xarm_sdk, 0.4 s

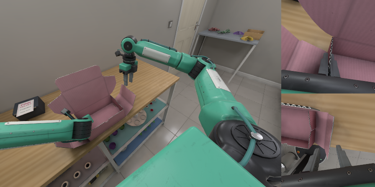R 583 -267 193, -3 14 -99, 44 -89 -14, 40. L 589 62 42, 76 15 -64, 19 -98 1, 2. Base. Head -34 43. Camera 124 -48 564, 61 -41 -68, -56 -83 0
right.set_servo_cartesian([583.3, -267.0, 193.2, -171.9, -1.7, 25.9])
right.set_gripper_position(309)
left.set_servo_cartesian([588.9, 62.2, 42.3, 179.2, -50.5, 11.8])
left.set_gripper_position(18)
base.move(0.0, 0.0, 0.0)
head.move(-33.7, 42.6)

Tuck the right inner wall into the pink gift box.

right.set_servo_cartesian([616.7, -316.1, 141.3, -166.2, -0.7, 9.9])
left.set_servo_cartesian([589.2, 63.9, 37.8, 179.5, -53.0, 11.7])
left.set_gripper_position(2)
